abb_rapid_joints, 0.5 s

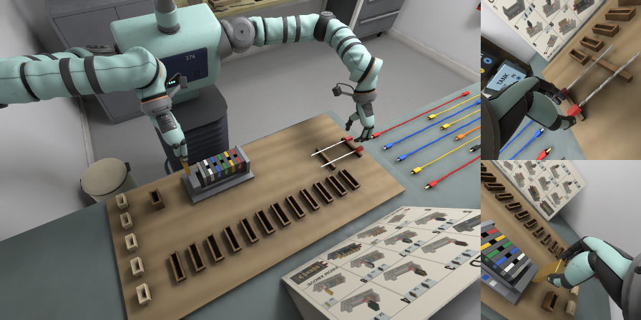R joints 121 69 -82 126 -130 96 -123, 480 -116 186, -1 0 -100, 100 0 -1, 16, tips 13 20 104, 13 59 105, 5 38 53. L joints 55 89 -38 95 104 -75 46, 557 424 66, -14 -4 -99, -99 0 14, 35, tips 13 -15 104, 18 -63 105, 4 -63 105. Torso joints 169. Camera 864 -145 646, -53 26 -81, 45 89 -1
T_ROB_R: MoveAbsJ [121.4,69.3,-81.9,125.8,-129.9,96.2,-123.4], vmax, fine, tool0;
T_ROB_R: g_MoveTo 16.1;
T_ROB_R: Set_thumb [12.5,19.6,104.3];
T_ROB_R: Set_index [13.1,59.0,105.2];
T_ROB_R: Set_middle [5.3,37.6,52.7];
T_ROB_L: MoveAbsJ [55.2,89.2,-37.9,95.4,104.5,-75.0,45.6], vmax, fine, tool0;
T_ROB_L: g_MoveTo 35.1;
T_ROB_L: Set_thumb [12.9,-15.2,104.3];
T_ROB_L: Set_index [17.8,-63.1,105.2];
T_ROB_L: Set_middle [3.8,-62.8,104.9];
Set_torso [169.0];

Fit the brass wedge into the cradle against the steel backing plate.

T_ROB_R: MoveAbsJ [122.1,64.5,-82.0,124.1,-130.9,97.3,-120.8], vmax, fine, tool0;
T_ROB_R: g_MoveTo 0.6;
T_ROB_R: Set_thumb [13.5,32.7,101.4];
T_ROB_R: Set_index [14.2,46.7,102.2];
T_ROB_R: Set_middle [5.3,37.1,53.3];
T_ROB_L: MoveAbsJ [55.1,89.2,-37.8,95.5,104.5,-74.9,45.5], vmax, fine, tool0;
T_ROB_L: g_MoveTo 35.2;
T_ROB_L: Set_thumb [13.0,-14.9,104.4];
T_ROB_L: Set_index [18.1,-63.0,105.3];
T_ROB_L: Set_middle [3.8,-62.9,104.9];
